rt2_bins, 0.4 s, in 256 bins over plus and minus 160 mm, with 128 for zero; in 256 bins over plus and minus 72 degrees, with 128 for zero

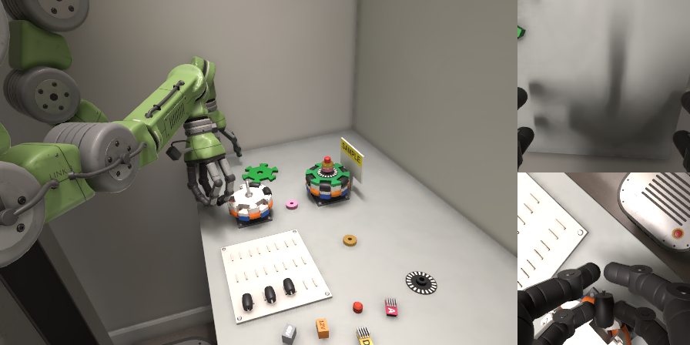R 301 91 85, 2 -38 -92, -66 69 -30, 2, tips 18 -10 145, 18 8 145, -18 15 146, -18 -15 146. L 336 391 41, 0 0 -100, -100 -5 0, 122, tips 18 69 147, 18 -69 147, -18 -68 147, -18 69 147. Base. Camera 293 -544 513, 15 85 -51, 97 -24 -10

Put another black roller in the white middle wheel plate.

0 154 172 128 120 121 108 251 128 128 128 128 128 128 128 128 128 128 128 128 128 128 128 128 128 128 9 128 128 128 128 128 128 128 128 128 128 128 128 128 128 128
